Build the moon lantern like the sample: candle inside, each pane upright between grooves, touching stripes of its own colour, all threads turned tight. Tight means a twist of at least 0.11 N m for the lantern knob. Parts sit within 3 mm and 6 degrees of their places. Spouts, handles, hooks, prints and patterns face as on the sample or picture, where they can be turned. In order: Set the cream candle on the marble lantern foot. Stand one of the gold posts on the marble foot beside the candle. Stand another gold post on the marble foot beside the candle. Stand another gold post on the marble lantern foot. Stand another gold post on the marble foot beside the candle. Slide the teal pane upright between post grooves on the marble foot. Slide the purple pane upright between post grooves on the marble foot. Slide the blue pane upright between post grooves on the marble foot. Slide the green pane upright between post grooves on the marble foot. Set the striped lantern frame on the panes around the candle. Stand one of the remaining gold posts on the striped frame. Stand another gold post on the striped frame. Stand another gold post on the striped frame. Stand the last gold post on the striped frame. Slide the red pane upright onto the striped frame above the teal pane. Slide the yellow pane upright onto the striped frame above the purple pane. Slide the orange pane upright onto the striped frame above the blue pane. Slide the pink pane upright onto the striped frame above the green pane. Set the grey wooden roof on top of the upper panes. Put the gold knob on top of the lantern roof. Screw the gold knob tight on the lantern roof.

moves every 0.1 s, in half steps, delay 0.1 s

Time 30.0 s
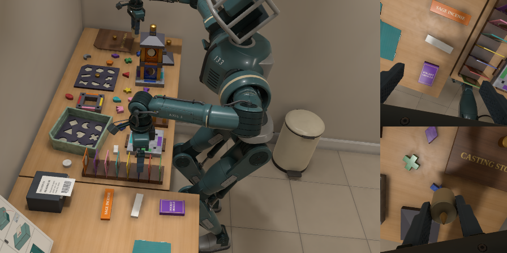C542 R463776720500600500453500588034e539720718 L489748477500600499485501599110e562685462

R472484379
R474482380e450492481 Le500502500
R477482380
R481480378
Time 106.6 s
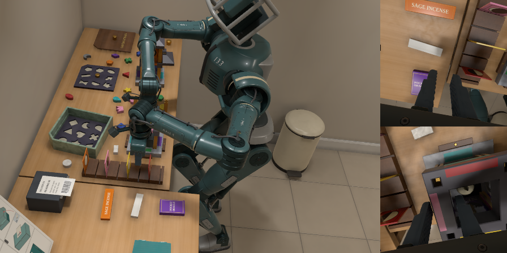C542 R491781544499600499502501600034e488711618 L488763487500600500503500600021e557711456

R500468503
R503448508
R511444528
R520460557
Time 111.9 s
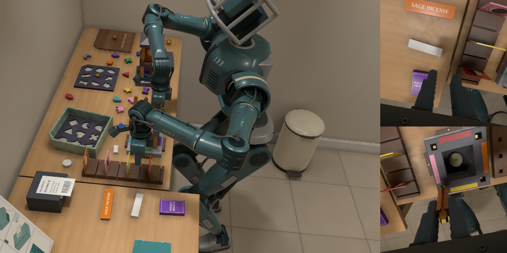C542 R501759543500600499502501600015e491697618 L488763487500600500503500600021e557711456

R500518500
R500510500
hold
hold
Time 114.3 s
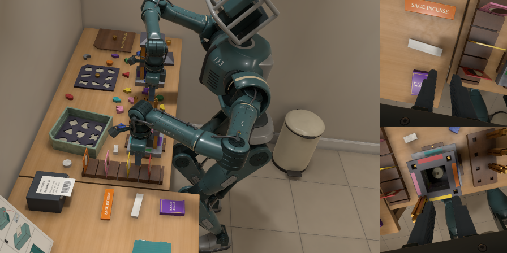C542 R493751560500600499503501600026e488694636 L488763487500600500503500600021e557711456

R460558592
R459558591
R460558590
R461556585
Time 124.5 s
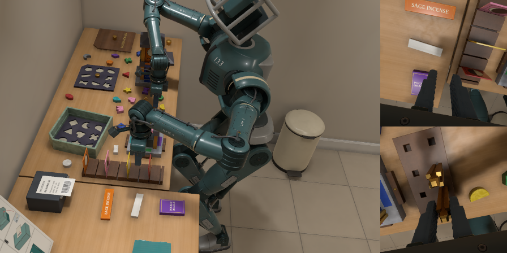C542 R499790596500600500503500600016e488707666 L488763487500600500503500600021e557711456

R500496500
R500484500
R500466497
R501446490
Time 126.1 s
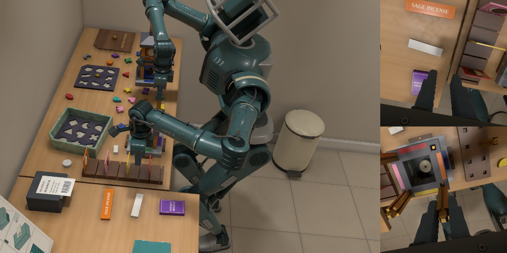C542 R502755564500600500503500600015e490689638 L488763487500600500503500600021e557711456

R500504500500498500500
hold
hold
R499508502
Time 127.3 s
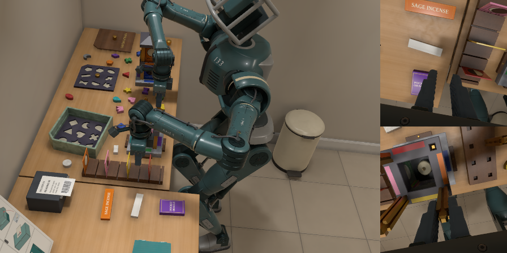C542 R502762563500600499503501600015e489692637 L488763487500600500503500600021e557711456

hold
R500500500
hold
hold
hold
R500500500500500500511
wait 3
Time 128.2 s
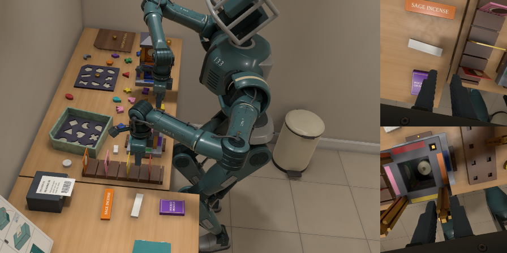C542 R502762563500600499503501600025e489693637 L488763487500600500503500600021e557711456

R500496500
R500486500
R500466500
R500440500
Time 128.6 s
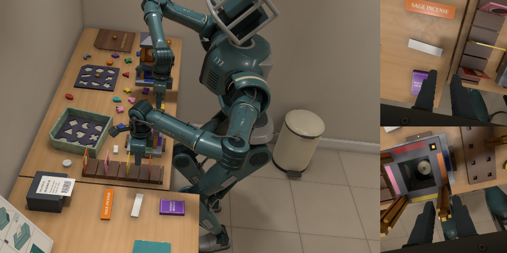C542 R502761563500600499503501600026e489692637 L488763487500600500503500600021e557711456

R498428506
R494438516
R487464531
R478506550
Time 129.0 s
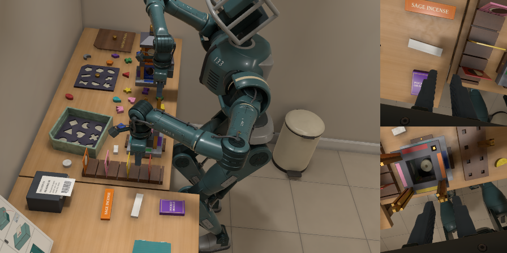C542 R501748565500600499503501600026e491687640 L488763487500600500503500600021e557711456

R472542566
R467566575
R466576579
R467578582
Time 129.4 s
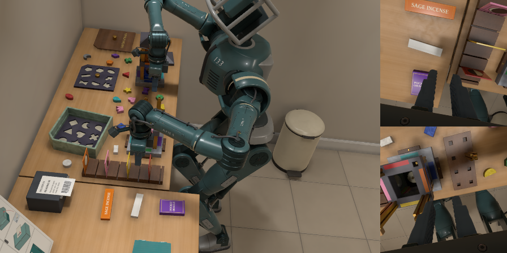C542 R495755578500600499503501600026e490691653 L488763487500600500503500600021e557711456

R469582576
R474592562
R482596543502500501500e498540527
R490588521e493536508
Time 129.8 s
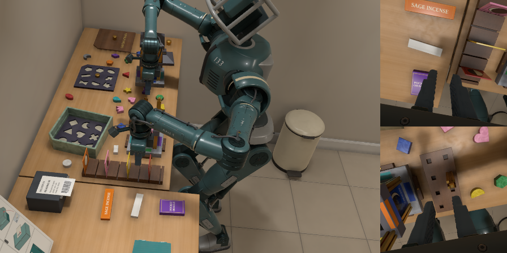C542 R489773594500600499503501600026e490701668 L488763487500600500503500600021e557711456

R496570507
R499548502
R498530499
hold
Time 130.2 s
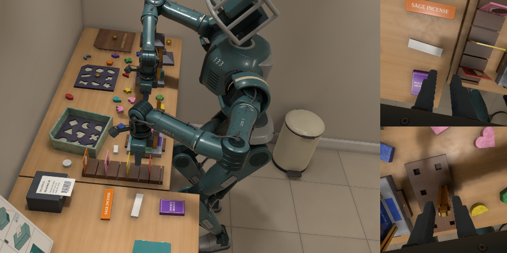C542 R487788597500600500503500600026e488709668 L488763487500600500503500600021e557711456

hold
hold
hold
R500500500500500500474
hold
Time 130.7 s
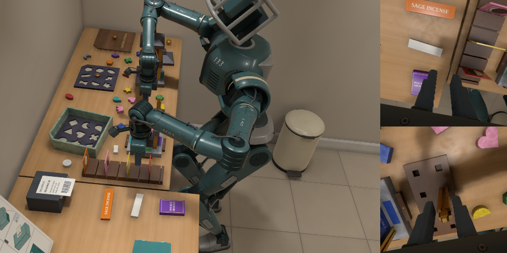C542 R487790597500600500503500600026e488709668 L488763487500600500503500600021e557711456

hold
hold
hold
R500490500
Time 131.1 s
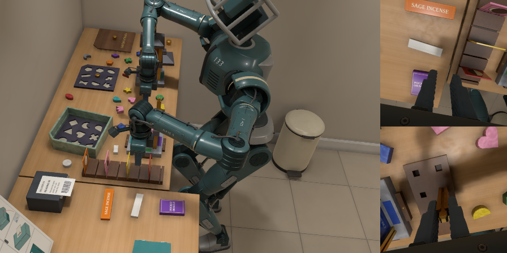C542 R487790597500600500503500600015e488709668 L488763487500600500503500600021e557711456

R500478500
R500456494
R499436486
R494422464
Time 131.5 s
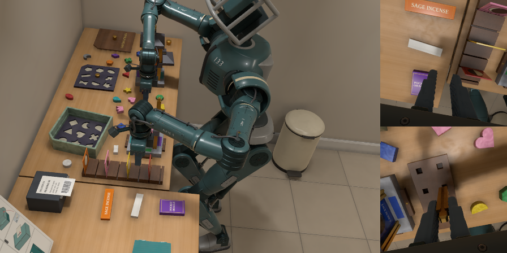C542 R487783596500600500503500600015e488707668 L488763487500600500503500600021e557711456

R490418441
R486420425
R484426418e496462425
R485432416e498466422
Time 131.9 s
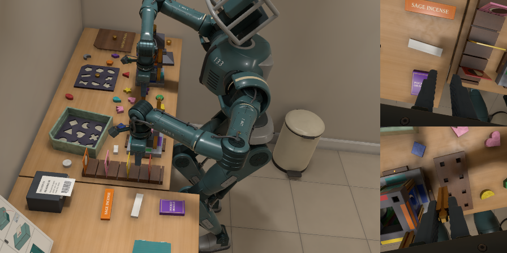C542 R485766583500600500503500600015e488699659 L488763487500600500503500600021e557711456

R487436417498500499500e501474425
R489452433
R490470450
R494494471
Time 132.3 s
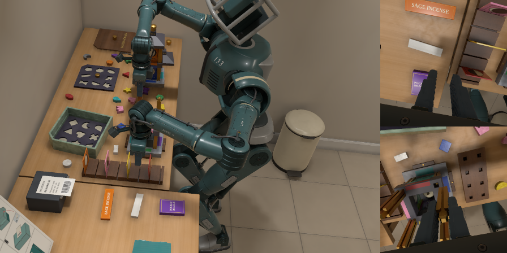C542 R482754567501600500503500600015e488694643 L488763487500600500503500600021e557711456

R496514486
R498518496
hold
hold
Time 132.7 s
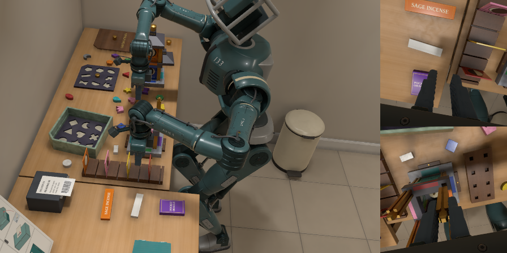C542 R482756564501600499503501600015e488694639 L488763487500600500503500600021e557711456

hold
R499510502
R499518502
R500522503
R500522503
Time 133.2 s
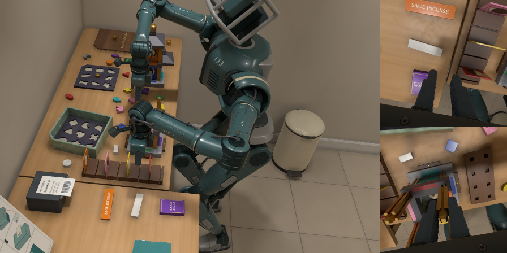C542 R481758564501600499503501600015e487695639 L488763487500600500503500600021e557711456

R500520500
R500518500
R500512500
hold
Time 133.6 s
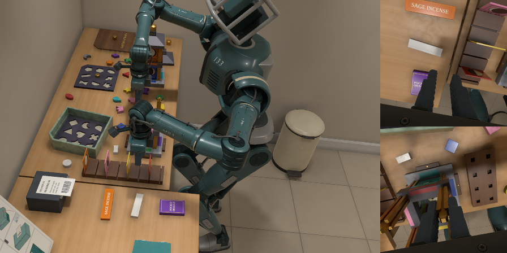C542 R481762564501600499503501600015e487697639 L488763487500600500503500600021e557711456

hold
hold
R500500500
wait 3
R500500500500500500511
hold
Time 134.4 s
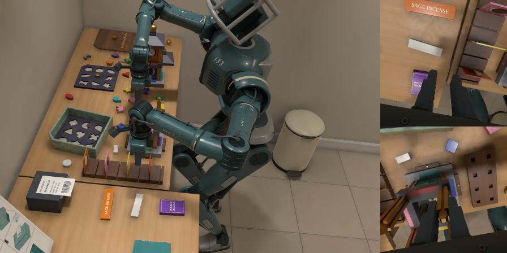C542 R481762564501600499503501600015e487697639 L488763487500600500503500600021e557711456

hold
hold
hold
R500490500 L503504505500510500500
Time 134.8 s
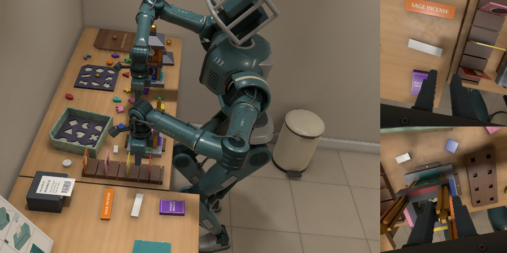C542 R481762564501600499503501600026e487697639 L488763487500600500503500600021e557711456

R500476500 L505510512500524500500
R500450500 L512520526500548500500
R500426503 L516528540500572500500
R500422518 L521534549500590500500
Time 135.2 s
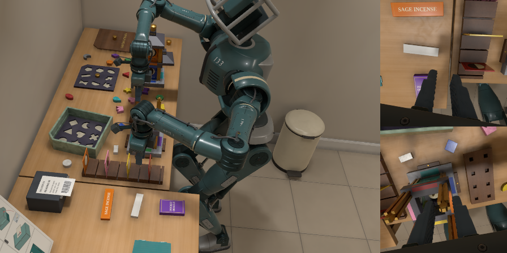C542 R481755564501600499503501600026e487695640 L490766491500600500529500596021e557712456

R501436538 L523538554500598500500e490502502
R502470568 L524540555500600500500
R503504595 L524538555500600500500
R503524610 L522546551498598499500
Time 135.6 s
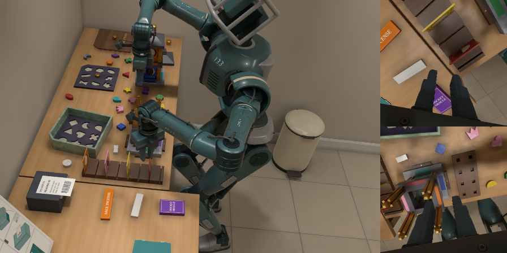C542 R482744575500600499503501600026e490689648 L495774502500600500585500552021e554713456

R503534613 L521554547498590499500
R503538616 L515560534500564500500e478510507
R503536616503500500500 L508562518502532501500
R503534610 L502552507
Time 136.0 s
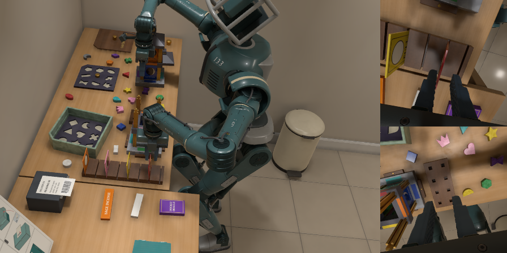C542 R482751600500600499503501600026e493694672 L499786511500600499600500499021e549716458

R504534603e548526591 L500540500500502500500
R502526581 L498520499
R503516552 L500506500
R502508525
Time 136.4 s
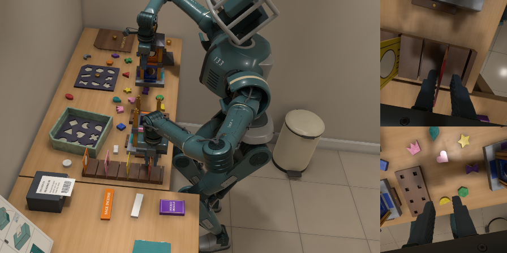C542 R483758620500600500503500600026e503700691 L499793511500600499600500496021e548718458

hold
hold
hold
hold
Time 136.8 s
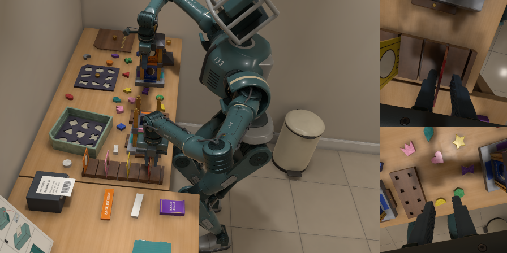C542 R483758622500600500503500600026e505701694 L499793511500600499600500496021e548718458

L500500500500500500479
hold
hold
hold
hold
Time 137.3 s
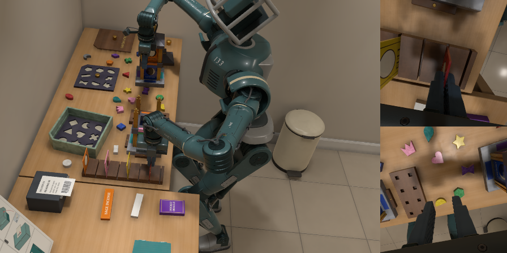C542 R483758622500600500503500600026e505701694 L499793511500600499600500496003e548718458

L500490500
L500476500
L500452503
L498430506
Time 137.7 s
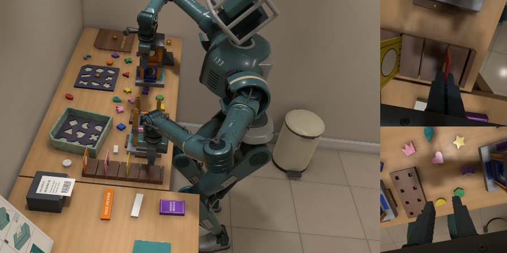C542 R483758622500600500503500600026e505701694 L499791511500600499600500496002e548718458

L493410518
L488398532
L481400547e459450526
L475406560
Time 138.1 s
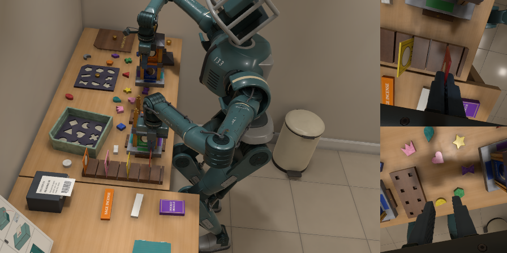C542 R483758622500600500503500600026e505701694 L497773515500600499600500496002e547712459

L471414570
L469422579
L467426582
L467426582
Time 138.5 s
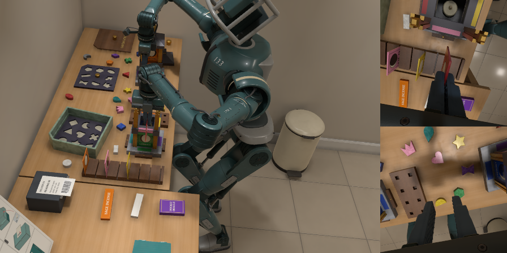C542 R483758622500600500503500600026e505701694 L491754530500600499600500496002e534701469

L468428580e447452571
L469430579e456452573
L475444566
L481466550
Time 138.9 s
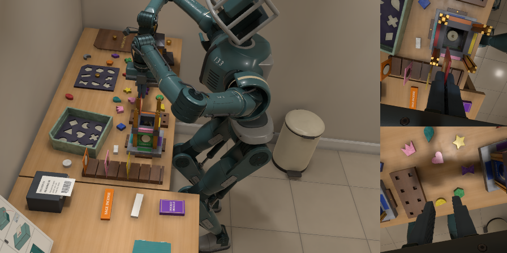C542 R483758622500600500503500600026e505701694 L484738547500600499600500497002e522691484

L487492528
R500500500 L494514513
L497518503
hold
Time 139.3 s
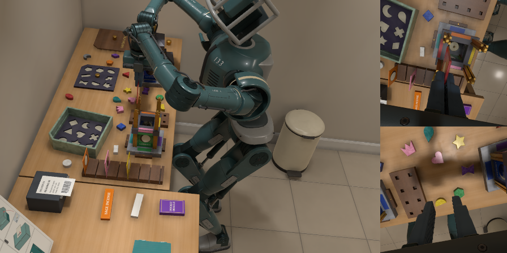C542 R483758622500600500503500600026e505701694 L481735555500600499600500497002e518689490

L500502500
hold
hold
L498510499
L498520499
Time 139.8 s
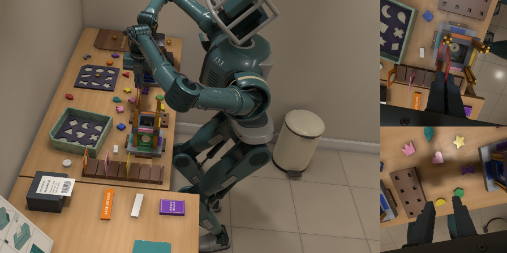C542 R483758622500600500503500600026e505701694 L481736555500600499600500497002e518690490

L498528499
L500530500
L500534500
L500540500e497510497
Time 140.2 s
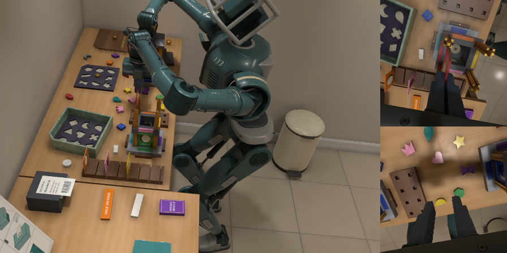C542 R483758622500600500503500600026e505702694 L481742555500600499600500497002e517692489

L501554498
L500564500
L500564500
L500556500
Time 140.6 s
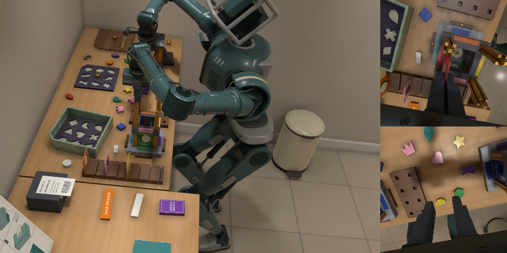C542 R483758622500600500503500600026e505701694 L481755555500600499600500496002e516697488

L500540500
L500526500
L500512500
hold
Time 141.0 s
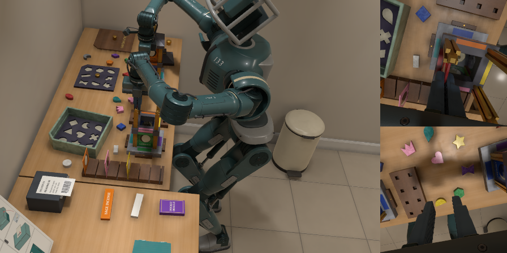C542 R483758622500600500503500600026e505701694 L481762555500600499600500496002e515701488

hold
L500504500498500499519
hold
hold
hold
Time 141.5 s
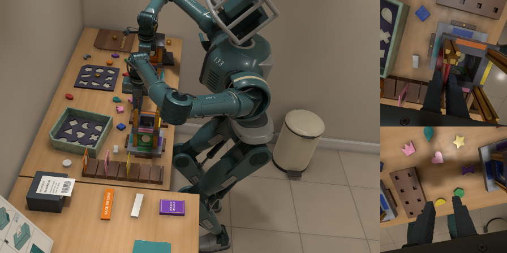C542 R483758622500600500503500600026e505701694 L481763555500600498600500496013e514701488

hold
hold
L500492500
L500480500
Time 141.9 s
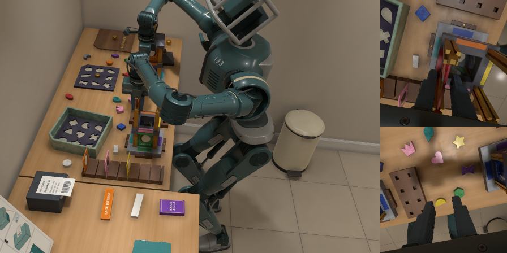C542 R483758622500600500503500600026e505701694 L481763555500600498600500496021e514701488

L501460496e510476498
L501440490e515468495
L498436475e520474486
L498452456e526486472
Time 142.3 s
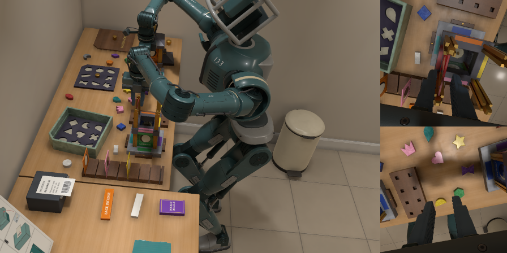C542 R483758622500600500503500600026e505702694 L481755554500600498600500497021e516697488

L496486434e532504456
L495524417e540520444
L494554405
L494566405500500500500
